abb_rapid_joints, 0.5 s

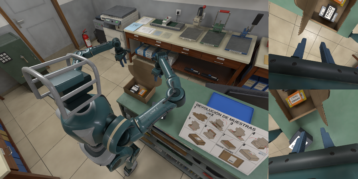R joints 109 27 -101 74 107 -86 -32, 559 -136 1107, 7 8 -99, 98 -22 5, 40. L joints 106 37 -96 75 103 -89 -42, 563 207 1109, 8 -10 -99, -98 -16 -7, 39. Torso joints 433. Base. Camera -49 -433 1786, 47 44 -76, 58 -81 -10
T_ROB_R: MoveAbsJ [108.7,27.0,-101.1,73.6,107.2,-86.3,-32.3], vmax, fine, tool0;
T_ROB_R: g_MoveTo 40.1;
T_ROB_L: MoveAbsJ [105.7,36.5,-95.8,75.2,102.8,-89.5,-42.1], vmax, fine, tool0;
T_ROB_L: g_MoveTo 38.7;
Set_torso [432.8];
Set_base [0.0,0.0,0.0];

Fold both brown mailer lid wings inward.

T_ROB_R: MoveAbsJ [105.7,16.1,-100.6,52.4,107.1,-91.8,-52.6], vmax, fine, tool0;
T_ROB_L: MoveAbsJ [103.7,25.1,-95.5,55.0,102.3,-93.9,-61.2], vmax, fine, tool0;
